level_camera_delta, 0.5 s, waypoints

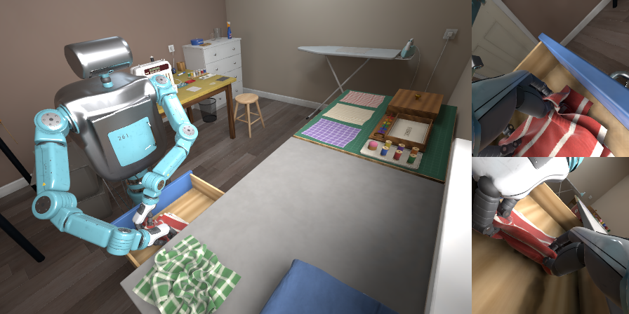R -328 773 525, 9 99 10, 65 -13 75, 0, tips 18 46 120, 23 61 125, 5 60 124. L -426 773 608, 8 99 10, 65 -13 75, 0, tips 10 -50 119, 21 -57 124, 2 -60 126. Base. Camera 1461, -4 58 81, 100 7 0

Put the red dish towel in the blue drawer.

R481515474496500503500t502527484i496475488m500488494 L482515475497500503500t510474484i499523488m503515493 B500500500
